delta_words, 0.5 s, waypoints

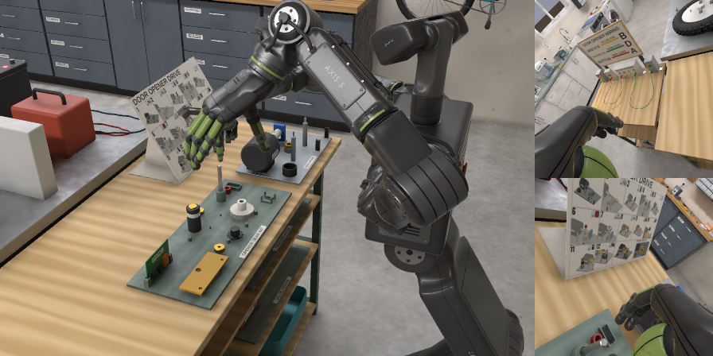R -145 768 1439, 0 100 0, -13 0 99, 35, tips 15 22 124, 24 72 125, 7 72 125, -10 40 66, -21 39 60. L -66 432 815, 0 100 0, 95 0 30, 96, tips 15 12 123, 21 -106 124, 4 -106 125, -13 -107 122, -28 -104 102. Base. Camera 939, -1 51 86, 100 1 0

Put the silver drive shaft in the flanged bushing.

R left 1 down 6 near 2 tipaway 0 close 2t500502500i500498500m500498500r500499499l500500500 L away 1 tipaway 0 B500500500
